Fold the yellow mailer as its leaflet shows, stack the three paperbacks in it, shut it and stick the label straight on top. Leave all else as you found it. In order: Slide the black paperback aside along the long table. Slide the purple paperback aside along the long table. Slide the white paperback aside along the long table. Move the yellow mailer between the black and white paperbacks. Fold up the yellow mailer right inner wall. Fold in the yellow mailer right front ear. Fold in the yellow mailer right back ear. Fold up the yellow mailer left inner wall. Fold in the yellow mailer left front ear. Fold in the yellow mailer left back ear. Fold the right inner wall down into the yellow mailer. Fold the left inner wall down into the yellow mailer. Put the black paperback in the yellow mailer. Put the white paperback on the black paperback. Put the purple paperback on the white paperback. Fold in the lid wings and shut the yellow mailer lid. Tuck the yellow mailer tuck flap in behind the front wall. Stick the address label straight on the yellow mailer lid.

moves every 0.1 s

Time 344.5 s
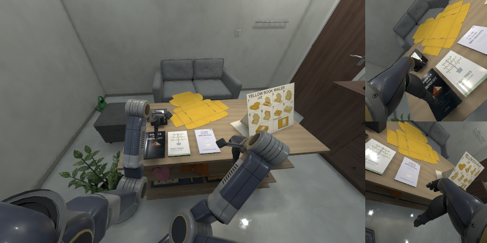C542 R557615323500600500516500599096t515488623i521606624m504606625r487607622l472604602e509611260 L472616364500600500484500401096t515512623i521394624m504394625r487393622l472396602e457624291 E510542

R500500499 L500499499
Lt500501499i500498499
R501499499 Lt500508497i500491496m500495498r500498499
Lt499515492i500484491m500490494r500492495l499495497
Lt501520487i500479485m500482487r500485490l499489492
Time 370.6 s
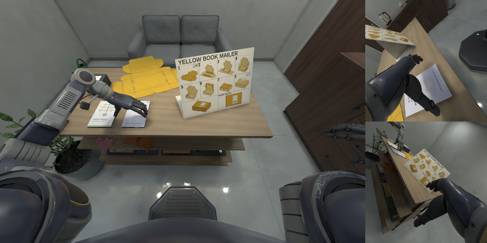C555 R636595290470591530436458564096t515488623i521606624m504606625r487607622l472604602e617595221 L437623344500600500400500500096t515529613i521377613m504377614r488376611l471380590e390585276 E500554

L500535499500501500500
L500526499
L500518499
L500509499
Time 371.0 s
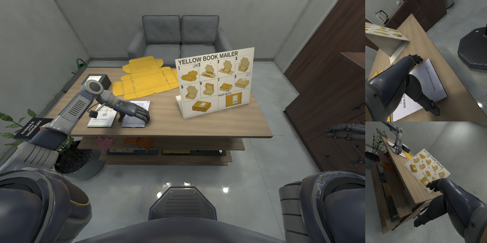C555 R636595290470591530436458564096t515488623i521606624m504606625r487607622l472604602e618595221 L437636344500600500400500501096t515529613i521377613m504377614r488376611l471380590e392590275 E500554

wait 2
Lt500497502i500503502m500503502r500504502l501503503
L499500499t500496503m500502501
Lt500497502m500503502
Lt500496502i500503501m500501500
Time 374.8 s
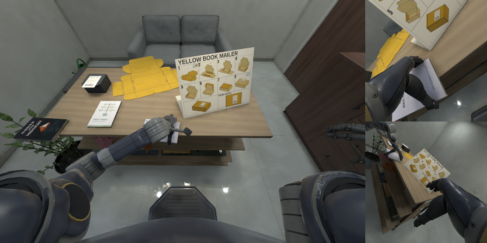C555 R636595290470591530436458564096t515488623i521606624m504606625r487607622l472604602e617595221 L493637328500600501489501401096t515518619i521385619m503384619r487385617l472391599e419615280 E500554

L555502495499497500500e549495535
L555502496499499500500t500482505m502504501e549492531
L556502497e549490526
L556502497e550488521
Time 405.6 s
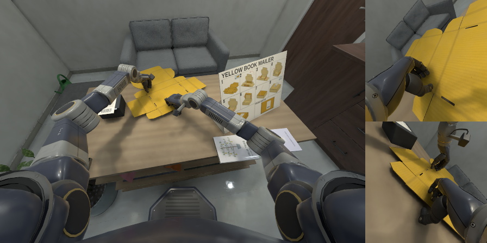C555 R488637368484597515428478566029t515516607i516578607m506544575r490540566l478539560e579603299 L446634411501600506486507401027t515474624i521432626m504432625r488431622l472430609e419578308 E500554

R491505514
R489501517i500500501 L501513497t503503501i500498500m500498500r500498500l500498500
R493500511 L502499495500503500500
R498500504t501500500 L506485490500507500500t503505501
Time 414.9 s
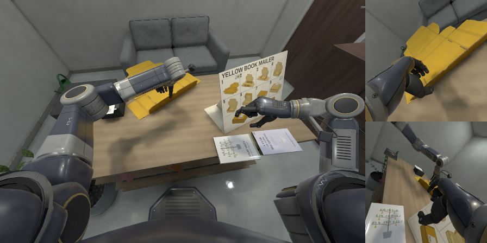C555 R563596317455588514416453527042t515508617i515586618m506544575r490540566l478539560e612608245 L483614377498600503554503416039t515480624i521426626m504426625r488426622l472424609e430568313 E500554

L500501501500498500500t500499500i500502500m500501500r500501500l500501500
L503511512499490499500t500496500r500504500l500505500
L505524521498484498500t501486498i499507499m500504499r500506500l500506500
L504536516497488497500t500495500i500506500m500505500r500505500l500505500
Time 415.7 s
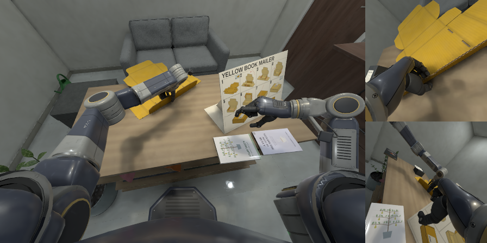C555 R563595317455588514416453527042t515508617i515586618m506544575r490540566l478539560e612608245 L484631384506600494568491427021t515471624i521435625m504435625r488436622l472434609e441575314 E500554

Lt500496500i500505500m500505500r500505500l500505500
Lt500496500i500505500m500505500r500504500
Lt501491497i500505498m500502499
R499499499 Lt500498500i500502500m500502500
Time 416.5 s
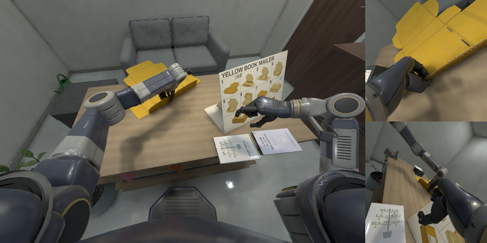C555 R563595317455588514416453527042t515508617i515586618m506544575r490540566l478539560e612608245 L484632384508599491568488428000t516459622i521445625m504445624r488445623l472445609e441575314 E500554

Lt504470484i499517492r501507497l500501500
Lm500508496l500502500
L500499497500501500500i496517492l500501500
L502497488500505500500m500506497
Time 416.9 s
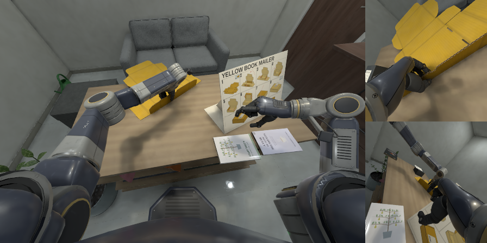C555 R563595317455588514416453527042t515508617i515586618m506544575r490540566l478539560e612608245 L485632383508599491567488427000t518459623i528447624m505446623r488447622l472446609e441575314 E500554

L503494478500509500500
L503492472500512499500
L504493469500513499500t501469483i491517492e477502494
L503495469499512500500e480500494
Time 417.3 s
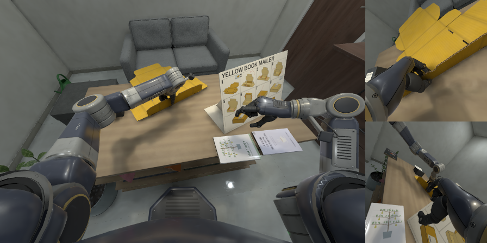C555 R563595317455588514416453527042t515508617i515586618m506544575r490540566l478539560e612608245 L486629374507599491556489418000t518459623i528447624m505446623r488447622l473446609e431577312 E500554

L502496470499511500500e483502494
L502497475499509500500i496520490e485503494
L501498481499507500500e491503496
L500499489e495501498
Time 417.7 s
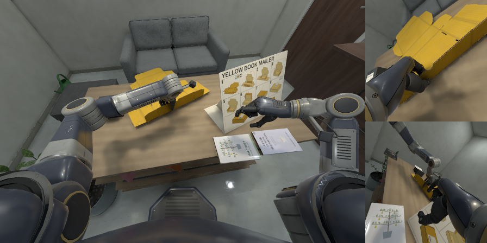C555 R563595317455588514416453527042t515508617i515586618m506544575r490540566l478539560e612608245 L488628362505599490543488410000t516458622i520445625m505446624r488448621l473446609e425578309 E500554

L500499496500501500500t504471484i501520490
hold
hold
L502500489500501500500
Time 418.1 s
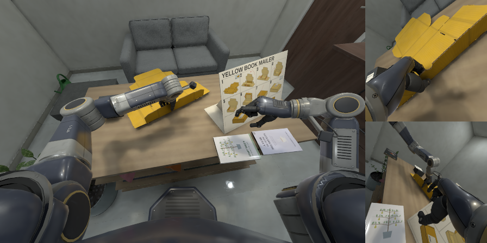C555 R563595318455588514416453527042t515508617i515586618m506544575r490540566l478539560e612608245 L488627361505599489541488409000t516458622i520445625m505446623r488449621l473446609e424578309 E500554

L504499478500502500500
L504499473499502500500
L503500473499503500500e495502497
L499500473500504500500e490502495
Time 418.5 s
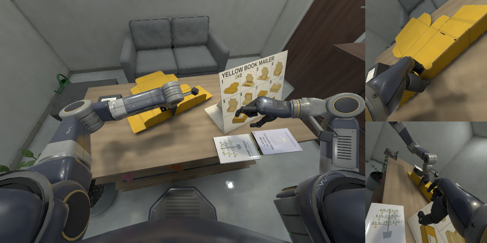C555 R563595317455588514416453527042t515508617i515586618m506544575r490540566l478539560e612608245 L490627350504599489538488408000t516458622i520445625m505446623r488449621l473446609e422579308 E500554

L494500473500504500500e487503493
L491500473499504499500e485505491
L491499474499505500500e485502492
L492500474499507500500
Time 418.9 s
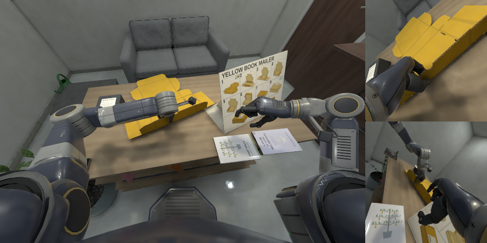C555 R563595318455588514416453527042t515508617i515586618m506544575r490540566l478539560e612608245 L487627338504599489531488406000t516458622i520445625m505446623r488449621l473446609e416581304 E500554

L492500473500508500500
L493499473500508500500
L494499473499508500500t503472485m500505498
L492500474499508500500e486499490
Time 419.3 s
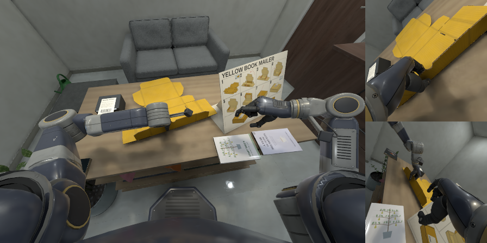C555 R563595318455588514416453527042t515508617i515586618m506544575r490540566l478539560e612608245 L484627327503599489519488403000t516458622i520445625m504446623r488449621l473446609e410582300 E500554

L490500475500508500500e484499488
L490499479500507500500e485500488
L491500483499505500500e488499490
L494500490
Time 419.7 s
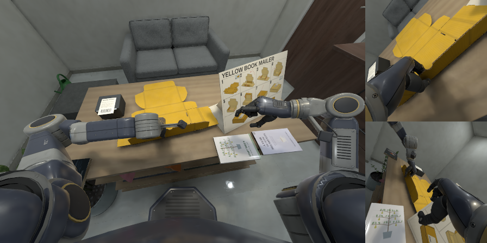C555 R563595318455588514416453527042t515508617i515586618m506544575r490540566l478539560e612608245 L480627318502599488509488401000t516458622i520445625m504446624r488449621l473446609e403582295 E500554

hold
hold
hold
L500500500
L501500501 B499501500
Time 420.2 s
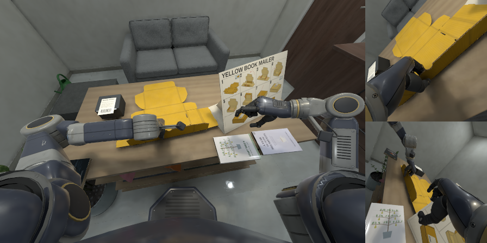C555 R563595318455588514416453527042t515508617i515586618m506544575r490540566l478539560e612608245 L480627317501599488509488401000t516458622i520445625m504446624r488449621l473446609e403582294 E500554

L502500501 B498501500
L502499502 B497502501
L502499503 B496502501
L502500504 B495503501
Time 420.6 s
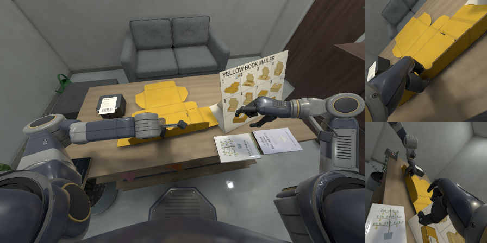C555 R563595318455588514416453527042t515508617i515586618m506544575r490540566l478539560e612608245 L481627318501599488509488401000t516458622i520445625m504446624r488449621l473446609e404582295 E500554

L503500505 B495504501
L505500505500501500500 B494504501
L505500507 B493504501
L506499508t502472485i500521489r500502499 B492505502
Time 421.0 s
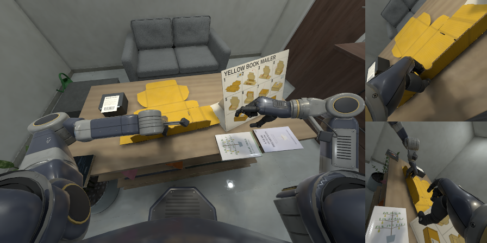C555 R563595318455588514416453527042t515508617i515586618m506544575r490540566l478539560e612608245 L483627321501599488508488401000t516458622i520445625m504446624r488449621l473446609e406582297 E500554

L506499508 B491506502
L506500508 B490506502
L507500509 B490506502
L508499510500501500500e508496507 B489507502
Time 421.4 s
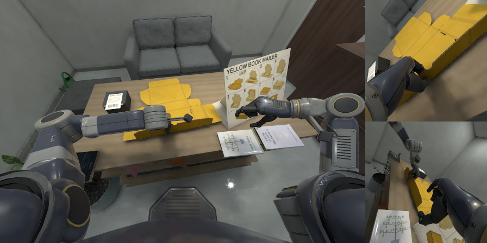C555 R563595318455588514416453527042t515508617i515586618m506544575r490540566l478539560e612608245 L486627326501599488508488401000t515458622i519445625m504446624r488449621l473446609e409582300 E500554

L509499511e508494508 B488507502
L509500512 B488507503
L509500512 B488508503
L510500512 B487508502
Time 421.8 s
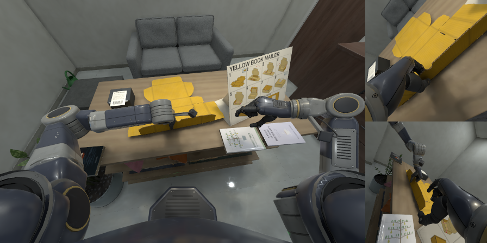C555 R563595318455588514416453527042t515508617i515586618m506544575r490540566l478539560e612608245 L490627331501599488507488401000t515458622i519445625m504446624r488449621l473446609e413580303 E500554

L510499513501501499500 B487508502
L510499513 B487509503
L510500513500501500500 B486509503
L510500513 B486509503
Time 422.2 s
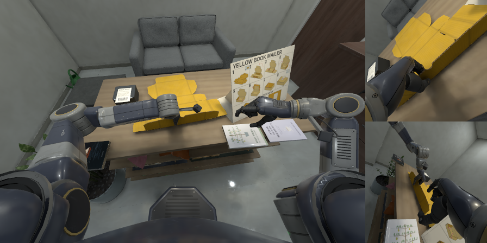C555 R563595318455588514416453527042t515508617i515586618m506544575r490540566l478539560e612608245 L495627337501599488506488401000t515458622i519445625m504446624r488449621l473446609e418580306 E500554

L511499513 B486509503
L511499513 B486509503
L510500513500501500500 B486508503
L510500513e511495506 B486508503
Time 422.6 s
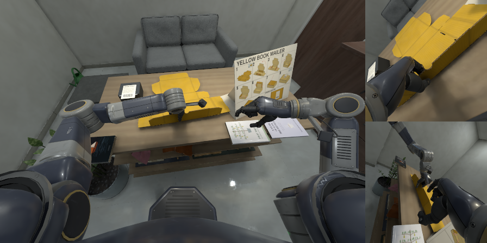C555 R563595318455588514416453527042t515508617i515586618m506544575r490540566l478539560e612608244 L500627343501599488505488401000t515458622i519445625m504446624r488449621l473446609e423579308 E500554

L511499513 B486509502
L510499513 B486509502
L509499512 B486508503
L510499512501501500500 B487508503
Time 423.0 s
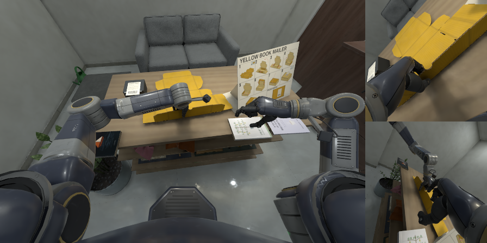C555 R563595318455588514416453527042t515508617i515586618m506544575r490540566l478539560e612608244 L504627349501599487504487401000t515458622i519445625m504446624r488449621l473446609e428578310 E500554

L510500511 B488508502
L509500511 B488508502
L508499511t502473486i500522489 B488507503
L508499510500501499500 B489507502
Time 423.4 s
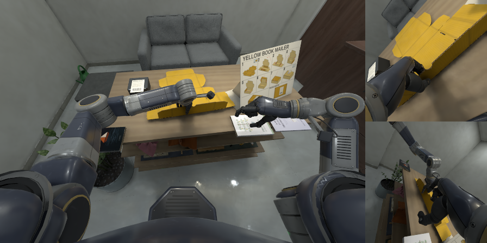C555 R563595318455588514416453527042t515508617i515586618m506544575r490540566l478539560e612608245 L509627355500599488504488401000t515458622i520445625m504446624r488449621l473446609e434577312 E500554

L508500509 B490506502
L507500509 B490506502
L507499508e510495503 B491506502
L506499507 B492505502
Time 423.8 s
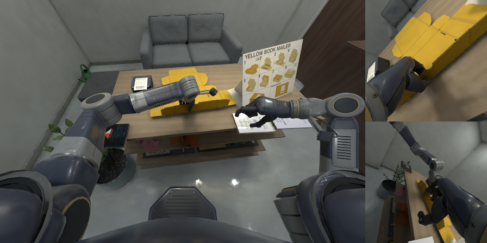C555 R563596318455588514416453527042t515508617i515586618m506544575r490540566l478539560e612608245 L513627360501599488503488401000t515458622i521445625m504446624r488449621l473446609e438576314 E500554

L505499506 B492505502
L505500506500501500500 B493504501
L504499505 B494504501
L504499504 B495503501
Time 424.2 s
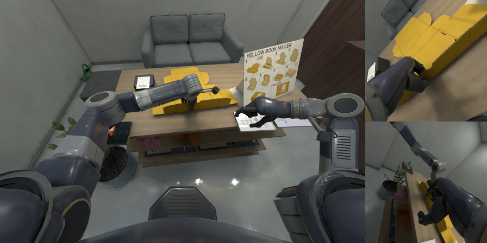C555 R563596318455588514416453527042t515508617i515586618m506544575r490540566l478539560e612608245 L516628363500599488502488401000t515458622i521445625m504446624r488449621l473446609e442575314 E500554

L502499503 B496502501
L501499502 B497502500
L501500501
B499501500
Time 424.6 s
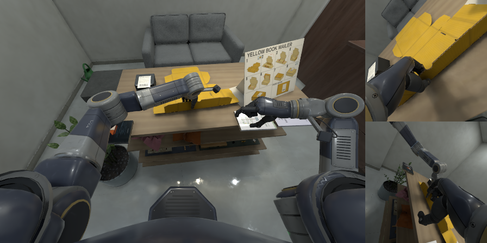C555 R563596318455588514416453527042t515508617i515586618m506544575r490540566l478539560e612608245 L517628364500599488502488401000t515458622i521445625m504447624r488449621l473446609e443575315 E500554

L500500500
hold
hold
L494499488500502500500
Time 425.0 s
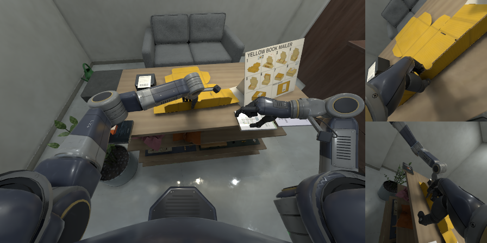C555 R563596318455588514416453527042t515508617i515586618m506544575r490540566l478539560e612608245 L517628364500599488502488401000t515458622i521445625m504447624r488449621l473446609e443575315 E500554

L488500477500504500500
L483500473500505500500
R498499501499501500500 L482500472500505500500
R498501511493508504500 L481502473500505500500e475502493
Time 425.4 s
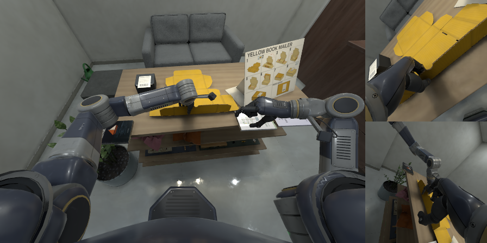C555 R563596318455588514416453528042t515508617i515586618m506544575r490540566l478539560e612608245 L511628354500599489495489401000t515458622i521445625m504446624r488449621l473446609e433578312 E500554

R497503523487516508500 L480502475499505500500
R496503529484519509500 L479503476499505500500
R496503530483520509500 L478504477499504500500
R496503530483521510500e501498507 L477505478499503500500
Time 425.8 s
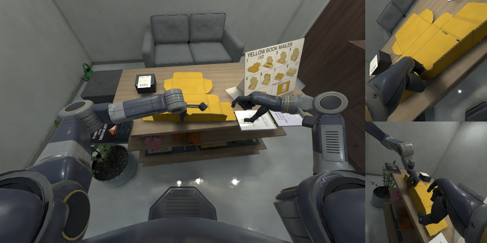C555 R561597330447584507434454559042t515508617i515586618m506544575r490540566l478539560e612608248 L502629343499599488488488401000t515458622i521445625m504446624r488448621l473446609e421580307 E500554

R496503530483522510500 L477506481500503500500
R497503531482522510500 L481505485500502500500
R496503531482522510500 L486504488499501500500
R496504530483522510500 L492502494
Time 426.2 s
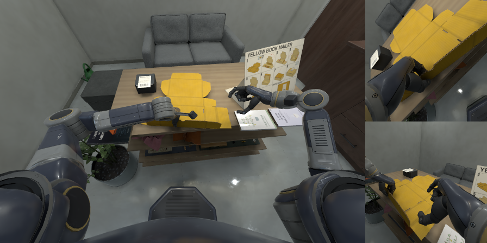C555 R559598344436576503465467588042t515508617i515586618m506544575r490540566l478539560e612607253 L494631336499599489485489402000t515458623i521446625m504446624r488448621l473446609e412582301 E500554

R497504530483522510500e504492513
R497504530482522510500e505489515
R496504530482522510500e504489518
R496503530483522510500
